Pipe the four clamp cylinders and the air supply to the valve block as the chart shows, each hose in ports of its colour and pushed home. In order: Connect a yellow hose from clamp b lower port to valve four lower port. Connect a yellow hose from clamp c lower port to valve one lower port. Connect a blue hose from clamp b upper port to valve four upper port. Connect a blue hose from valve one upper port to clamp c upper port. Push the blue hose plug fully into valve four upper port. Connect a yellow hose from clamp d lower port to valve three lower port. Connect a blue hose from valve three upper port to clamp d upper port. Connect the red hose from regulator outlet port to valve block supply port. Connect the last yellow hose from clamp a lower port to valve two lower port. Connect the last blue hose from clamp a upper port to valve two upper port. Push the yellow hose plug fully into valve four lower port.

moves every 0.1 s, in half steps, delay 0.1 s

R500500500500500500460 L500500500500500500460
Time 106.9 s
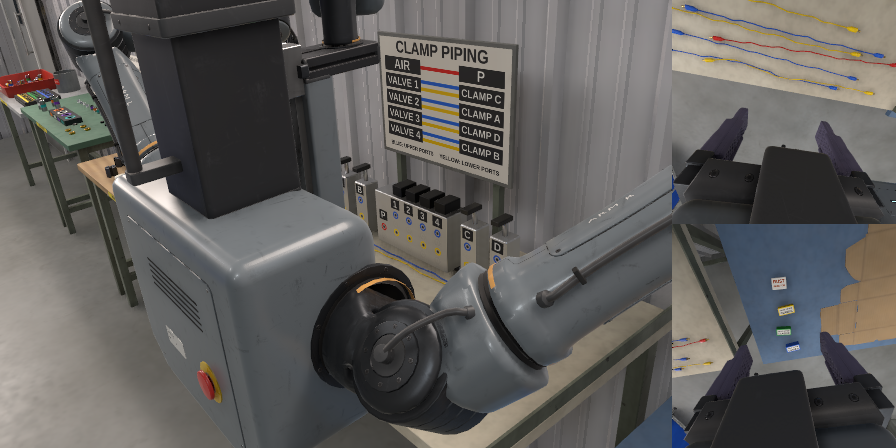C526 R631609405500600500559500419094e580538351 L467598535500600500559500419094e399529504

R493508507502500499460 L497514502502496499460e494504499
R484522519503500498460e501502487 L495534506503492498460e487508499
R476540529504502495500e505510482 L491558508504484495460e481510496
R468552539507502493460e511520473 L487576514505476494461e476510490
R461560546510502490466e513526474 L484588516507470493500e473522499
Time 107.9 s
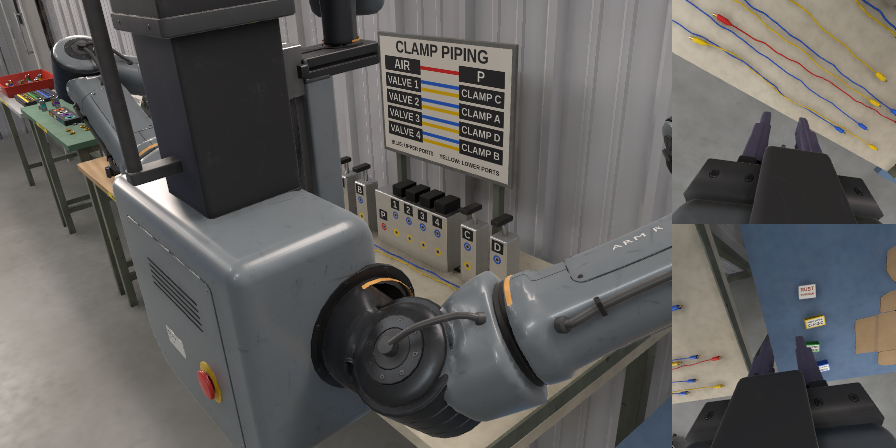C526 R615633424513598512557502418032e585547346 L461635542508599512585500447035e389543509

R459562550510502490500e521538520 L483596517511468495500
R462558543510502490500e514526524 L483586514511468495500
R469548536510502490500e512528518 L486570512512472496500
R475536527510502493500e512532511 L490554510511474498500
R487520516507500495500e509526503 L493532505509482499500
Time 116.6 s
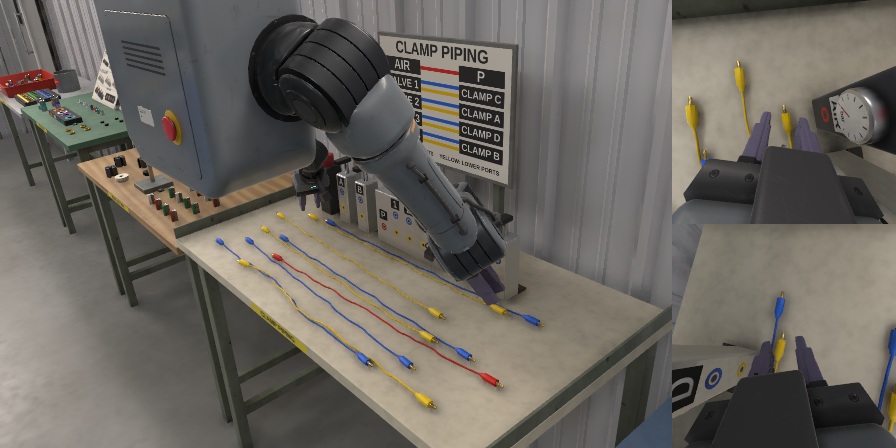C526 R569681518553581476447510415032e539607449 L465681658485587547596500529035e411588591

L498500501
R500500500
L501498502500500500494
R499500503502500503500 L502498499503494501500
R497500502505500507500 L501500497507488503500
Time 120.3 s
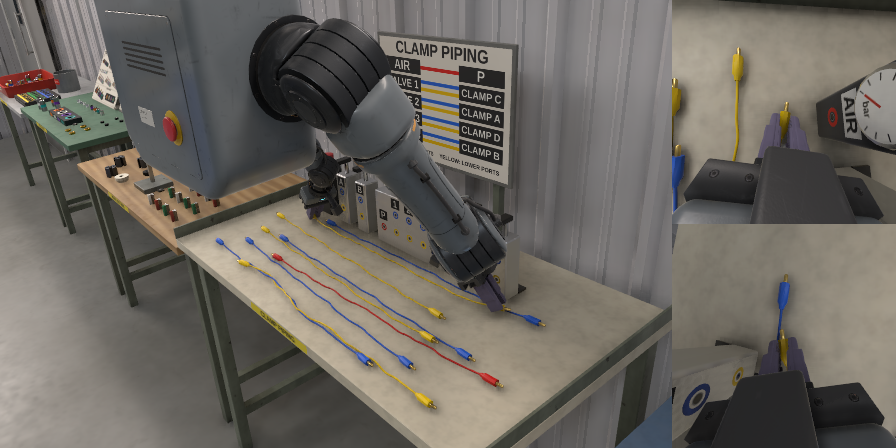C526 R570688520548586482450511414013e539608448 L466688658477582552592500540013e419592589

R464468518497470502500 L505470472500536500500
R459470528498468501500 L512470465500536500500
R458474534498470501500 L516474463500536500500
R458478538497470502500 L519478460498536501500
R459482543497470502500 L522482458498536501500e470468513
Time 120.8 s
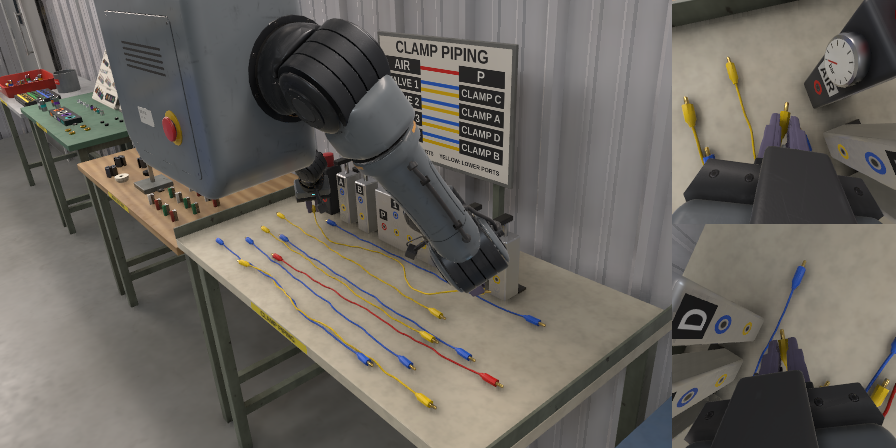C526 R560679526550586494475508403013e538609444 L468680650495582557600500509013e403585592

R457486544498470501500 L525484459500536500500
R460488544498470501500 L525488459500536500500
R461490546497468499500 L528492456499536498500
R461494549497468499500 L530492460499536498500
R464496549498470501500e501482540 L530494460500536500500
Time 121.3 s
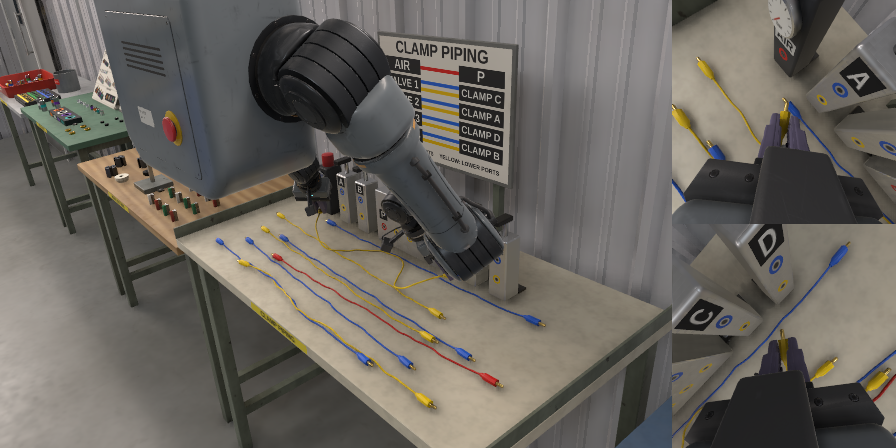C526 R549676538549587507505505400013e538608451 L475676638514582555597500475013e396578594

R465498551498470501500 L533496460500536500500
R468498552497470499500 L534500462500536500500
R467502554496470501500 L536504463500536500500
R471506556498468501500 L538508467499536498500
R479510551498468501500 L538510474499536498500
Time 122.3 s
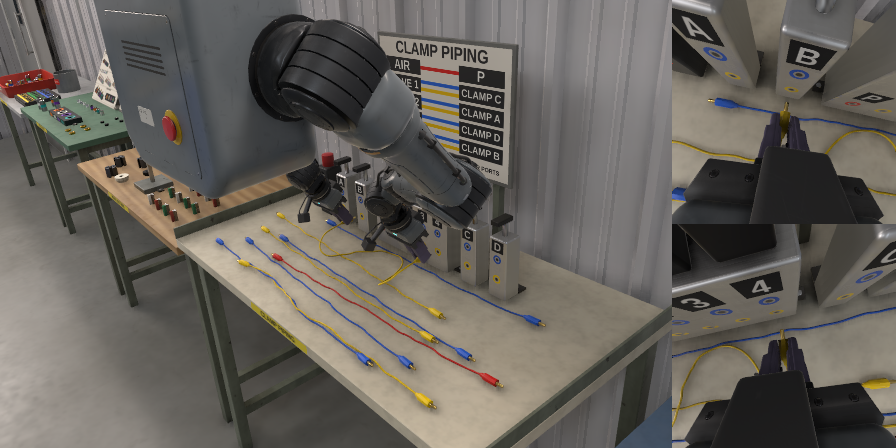C526 R536679563540587528557500418013e538597471 L492679623545582535561500421013e398577596

L500500500500502500500
hold
hold
hold
hold
R511502509 L511500509502498499500
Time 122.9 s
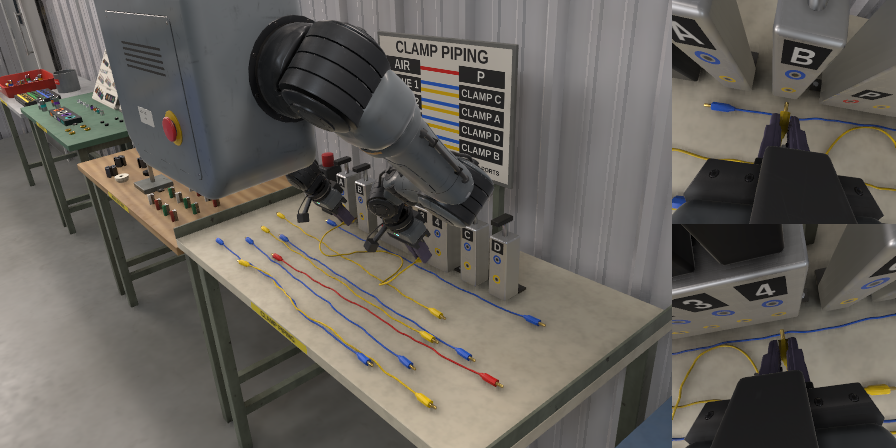C526 R537679564539587529559500419013e539596471 L493679623546582533559500419013e398577596

R524502517498500501500 L524502517
R526500521e498484521 L525500519
R523498516 L521498517
R522498514 L520498515
R526498513 L525496519
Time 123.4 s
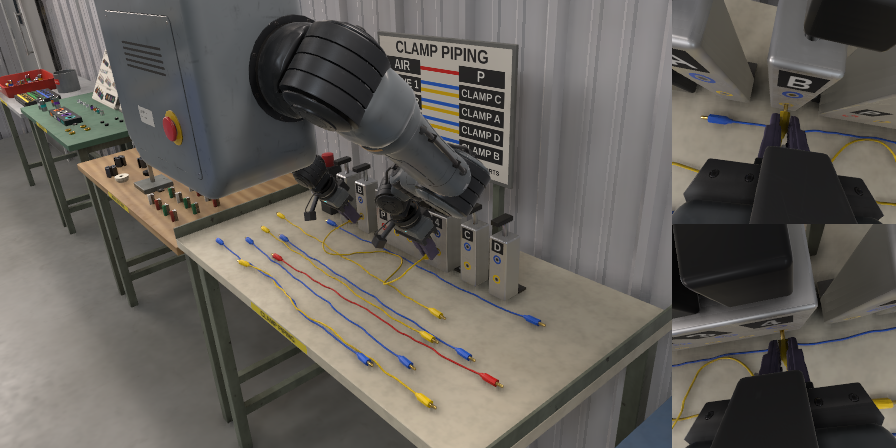C526 R542679567539588528559500419013e538594475 L497679626546582534559500419013e402579596

R533496516 L529492521
R535492515 L533486526
R535492515 L530486523
R530492511 L525488519
R519496506 L516492513
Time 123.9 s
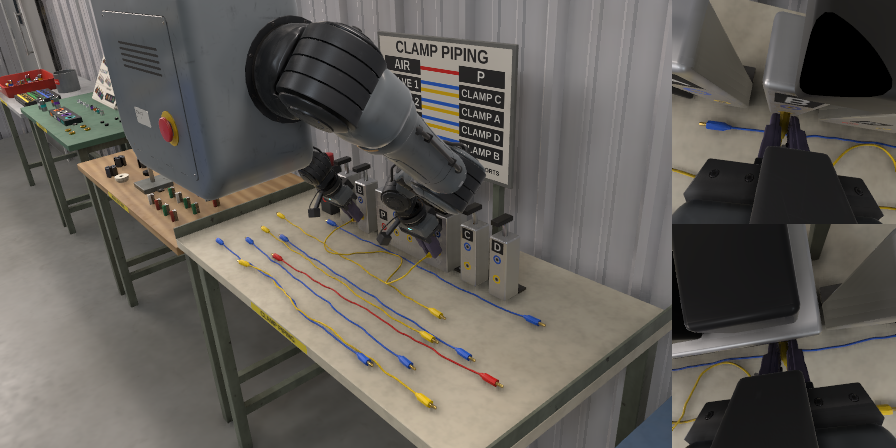C526 R544679569537589528560500420013e538592476 L499679628544583533559500419013e406580596

R508498504 L507496507
R507500503 L506496505
hold
hold
R508498502502500499514 L509496506502500496515
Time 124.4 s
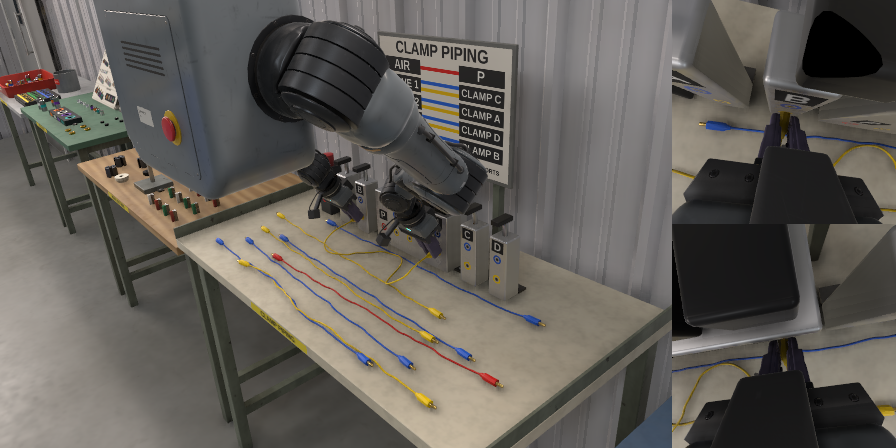C526 R544679569538588528559500419013e538593476 L499679628546582534559500419013e404580596

R508498502502500499512 L509496506502500496512
hold
hold
hold
R509500499
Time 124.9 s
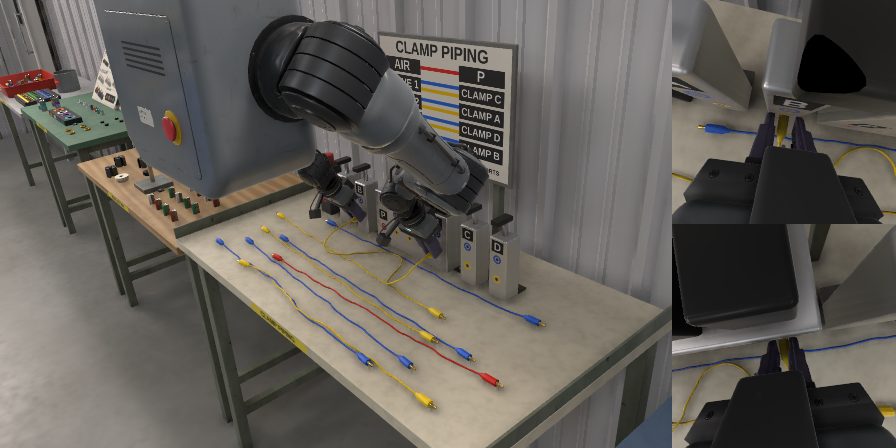C526 R543679569538588529560501420022e538593475 L500679628547581534559500419025e404580596

R507496495499504498500 L496494498500496500500
R502490492499510498500 L487486495500490500500
R493484486501520497500 L473478497498482501500
R485480479501530497500 L461474500498474501500
R481478469500536500500e483518492 L451476510499468503500
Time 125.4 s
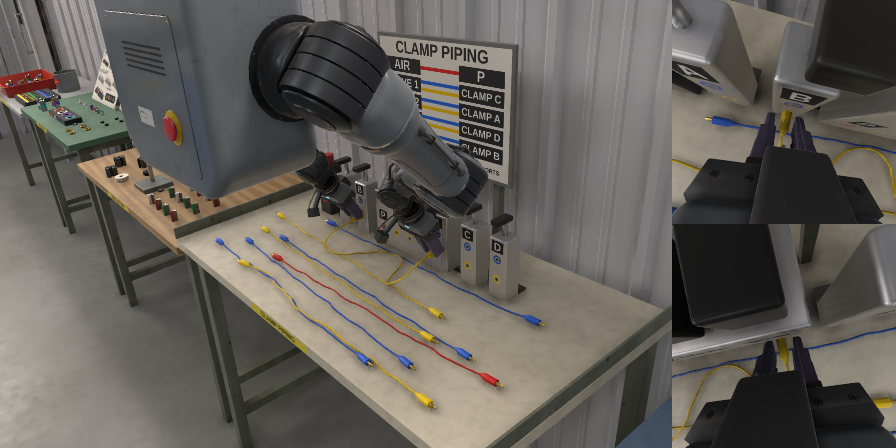C526 R543677567541588525553500415025e537594475 L497676628544582538565500424025e401578596

R482476464500538500500 L445478519499464503500
R488478462499538498500 L443480527498464501500
R488484457499538498500 L442486533498466501500e483480504
R488488455500538500500 L443490534498466501500
R492490452500538500500 L446492537498464501500
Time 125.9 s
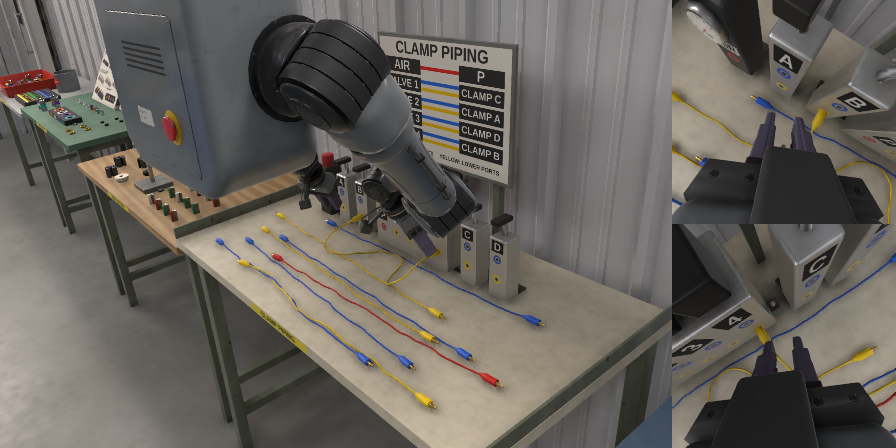C526 R539671557547588510520500402025e531601470 L482670633529583548586500449025e394573596

R493494451499538498500 L446496537497464502500
R496496452499536498500 L445500540497466502500
R499498452499536498500 L446500542498466501500
R499502450499538498500 L447502544498464501500
R498506451501538497500 L447506544497464499500
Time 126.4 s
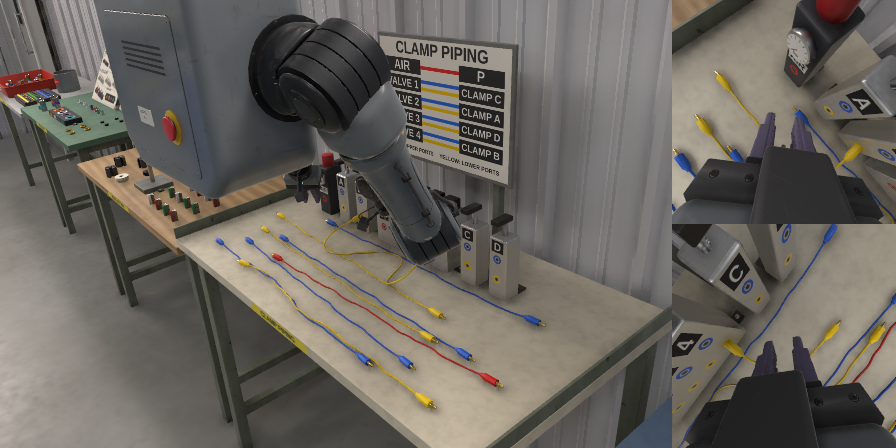C526 R537669544548587492484500401025e525609463 L467669644511584553598500480025e392572596

R499508452501538497500 L449508542497466499500
R500512454500538500500 L451510541498466501500e514506503
R501514456500538500500 L452512543498464501500
R502520457499536498500 L452516543497464499500
R502526460499536498500 L452522540497466499500
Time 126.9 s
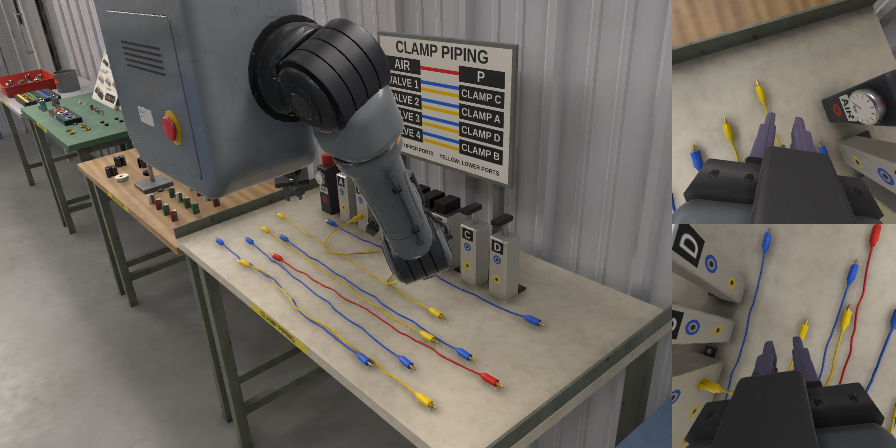C526 R537672531543587476450500413025e521613457 L453672656493585552599500514025e395574596

R502528467500538500500 L457526537498466501500
R502530474500538500500 L467528533499466498500
R500528483500534500500 L477530523499468498500
R496524491500532500500 L484528511498470501500
R498514497500524500500 L492520503498478501500
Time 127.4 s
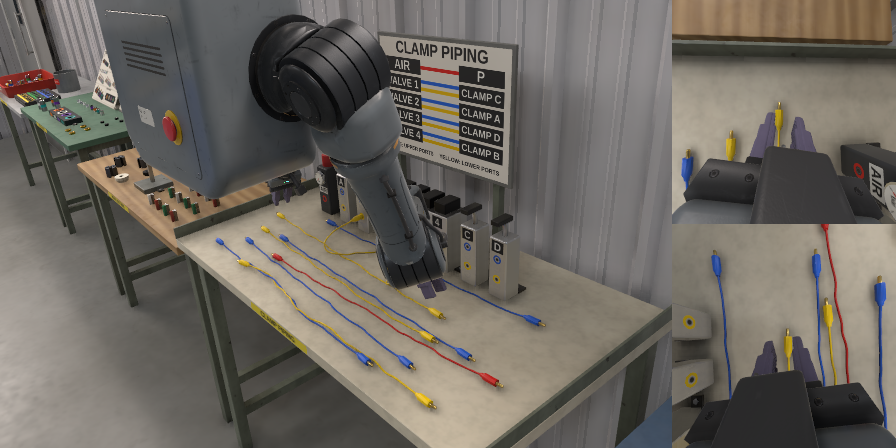C526 R538680523532587462423500436025e518614456 L442679666478586545589500545025e403580595

L498508501500490500500
R500500500500502500500
hold
hold
hold
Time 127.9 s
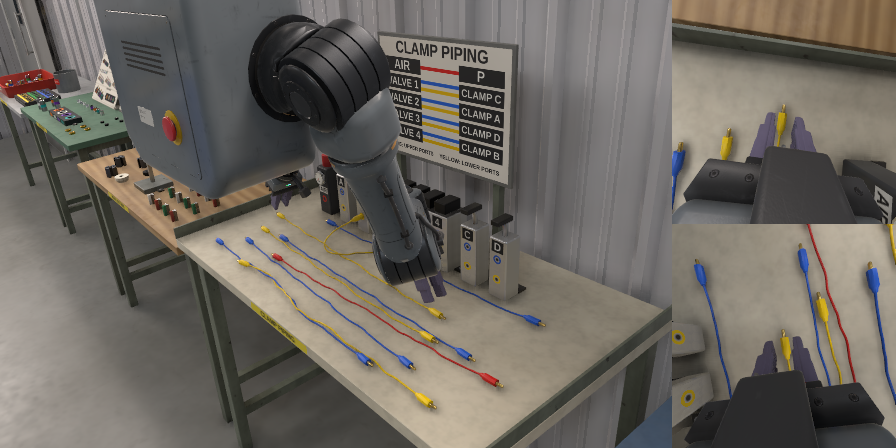C526 R537681522528587458417500445025e517614457 L442682666473587542584500554025e408583595

R500520500 L498518501500498500500
R501540502 L498536501500496500500
R500538500 L501538497500496500500
R500528500 L502528499
R500518500 L498516501
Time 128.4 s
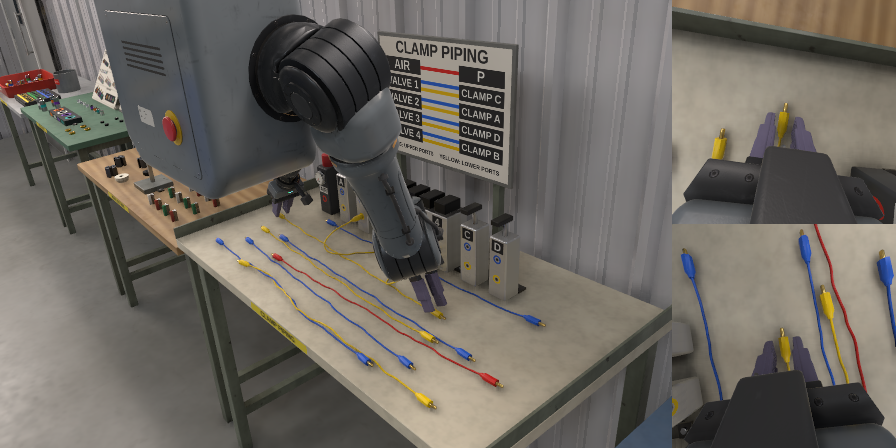C526 R537688522528587458417500445025e517613459 L441688666472587541583500556025e412586593

R501510502 L501510502
hold
hold
R500500500500500500475 L500500500500500500475
hold
hold
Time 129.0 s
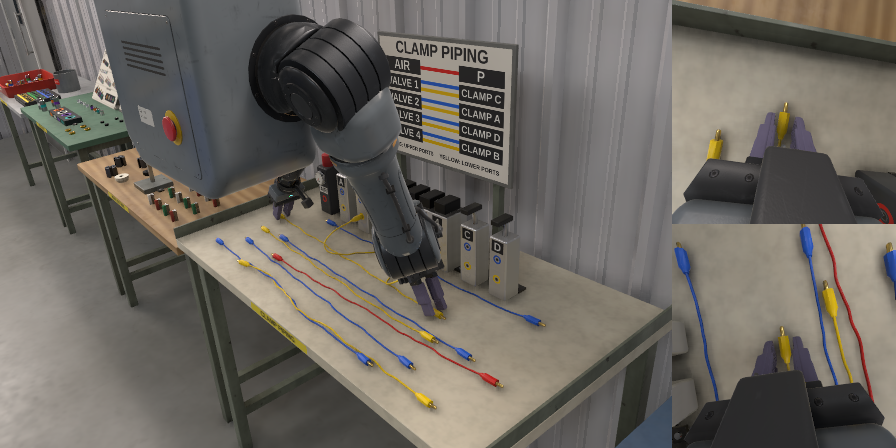C526 R537690522528587459417500445025e517612461 L441690666472587541583500556025e414587593

hold
hold
hold
hold
hold
R499492496500496500500 L505478494500506500500
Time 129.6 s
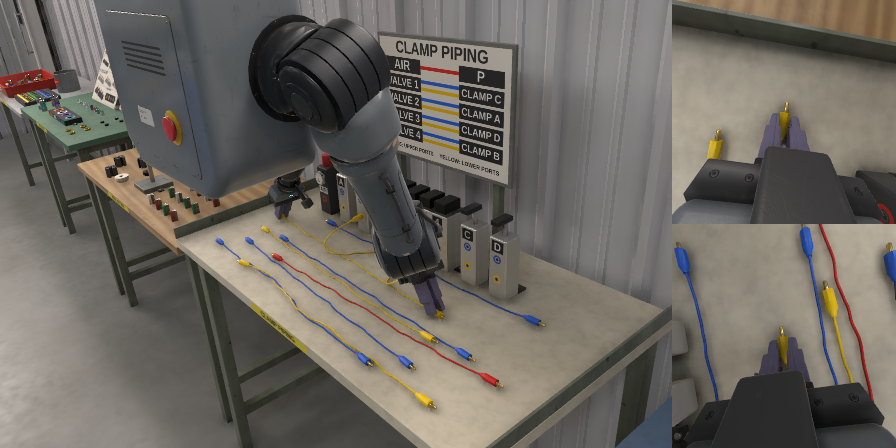C526 R537690523528587459417500445013e517612461 L441690666472587541583500556013e414587593

R500484493500494500500 L513456484500514500500
R501480487500490500500 L524448469500522500500
R504476481500484500500 L541450450500528500500
R507476471499482498500 L556452433500532500500
R506476469500484500500 L562458424497532499500
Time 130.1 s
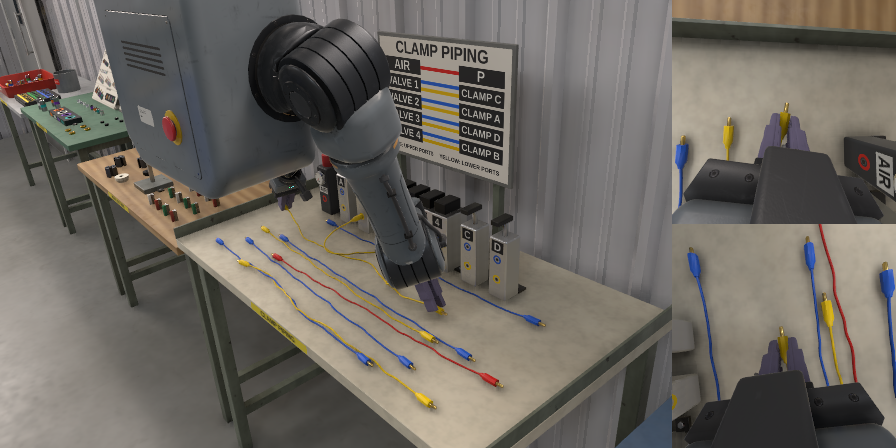C526 R538686520531587461422500438013e518615454 L447680659479586546591500542013e402582594

R504478468498484501500 L565464421498532501500e483486504
R506478469498484501500 L566468420500532500500e493490505
R506480467500484500500 L570470418500534500500e498498501
R506480467500484500500 L568474419498534501500e506504498
R505480465500484500500 L569478416500534500500e512510496
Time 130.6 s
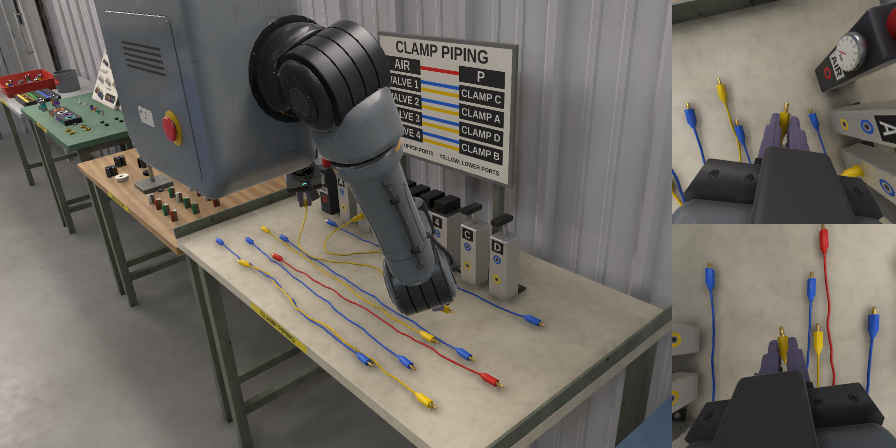C526 R539680511537587467433500426013e520618441 L465669637494586550599500512013e398579595

R506480467500484500500e515502451 L569480416500532500500e518514498
R505482465500484500500 L570480415500532500500e523516499
R506482467500482500500 L571482417500534500500
R506486469500482500500 L563484422500532500500
R503488473500484500500 L554488431500532500500
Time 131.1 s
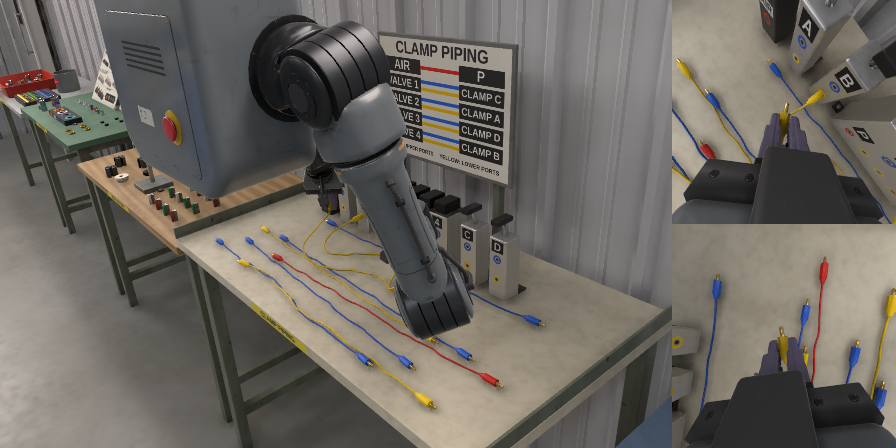C526 R541674502541587474445500416013e523618427 L484663614510586549598500480013e403583594

R502488479500486500500 L546490447500530500500
R503492486498488501500 L533494463500526500500
R503496493 L517496479497516499500
R499500498500498500500
R498500501
